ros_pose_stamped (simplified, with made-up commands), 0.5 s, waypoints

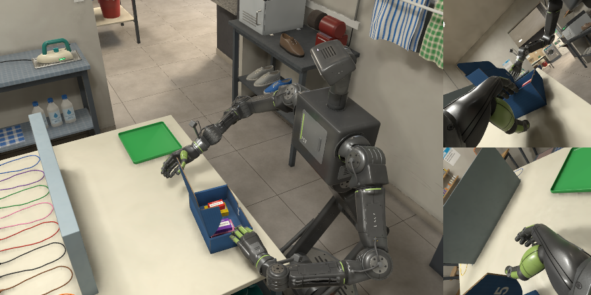R 582 -211 135, 65 70 -29, 59 -71 -39, 61, tips 15 9 125, 21 85 126, 4 85 125, -12 86 122, -27 88 109. L 425 161 54, 9 -68 -73, -11 72 -68, 70, tips 15 -6 124, 21 -90 125, 4 -93 124, -13 -88 121, -27 -87 109. Base. Camera 836 1026 1180, -28 -75 -60, -93 35 0
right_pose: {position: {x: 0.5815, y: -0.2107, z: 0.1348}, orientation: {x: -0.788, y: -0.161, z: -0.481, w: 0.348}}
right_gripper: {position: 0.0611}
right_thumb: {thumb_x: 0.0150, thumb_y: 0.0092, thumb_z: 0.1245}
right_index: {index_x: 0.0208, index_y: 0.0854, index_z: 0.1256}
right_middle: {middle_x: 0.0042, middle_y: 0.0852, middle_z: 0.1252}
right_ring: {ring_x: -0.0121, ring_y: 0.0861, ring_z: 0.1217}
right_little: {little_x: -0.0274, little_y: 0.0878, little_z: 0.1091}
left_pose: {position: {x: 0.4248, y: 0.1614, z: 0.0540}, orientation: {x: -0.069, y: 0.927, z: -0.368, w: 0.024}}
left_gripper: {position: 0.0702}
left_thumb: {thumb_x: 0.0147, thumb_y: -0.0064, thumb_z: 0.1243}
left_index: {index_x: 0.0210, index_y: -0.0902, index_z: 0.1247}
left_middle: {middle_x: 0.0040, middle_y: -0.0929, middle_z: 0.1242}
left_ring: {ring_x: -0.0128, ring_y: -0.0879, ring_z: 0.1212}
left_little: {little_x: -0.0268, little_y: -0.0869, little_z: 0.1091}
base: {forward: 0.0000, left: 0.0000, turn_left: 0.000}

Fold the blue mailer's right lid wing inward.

right_pose: {position: {x: 0.5365, y: -0.1920, z: 0.1434}, orientation: {x: -0.786, y: -0.164, z: -0.482, w: 0.351}}
right_gripper: {position: 0.0639}
right_thumb: {thumb_x: 0.0149, thumb_y: 0.0058, thumb_z: 0.1245}
right_index: {index_x: 0.0207, index_y: 0.0857, index_z: 0.1256}
right_middle: {middle_x: 0.0043, middle_y: 0.0845, middle_z: 0.1252}
right_ring: {ring_x: -0.0120, ring_y: 0.0862, ring_z: 0.1217}
left_pose: {position: {x: 0.4243, y: 0.1588, z: 0.0430}, orientation: {x: -0.069, y: 0.931, z: -0.358, w: 0.020}}
left_gripper: {position: 0.0561}
left_thumb: {thumb_x: 0.0148, thumb_y: -0.0059, thumb_z: 0.1242}
left_index: {index_x: 0.0214, index_y: -0.0851, index_z: 0.1257}
left_middle: {middle_x: 0.0034, middle_y: -0.0817, middle_z: 0.1264}
left_ring: {ring_x: -0.0128, ring_y: -0.0881, ring_z: 0.1212}
left_little: {little_x: -0.0268, little_y: -0.0868, little_z: 0.1091}
base: {forward: 0.0000, left: -0.0001, turn_left: 0.000}
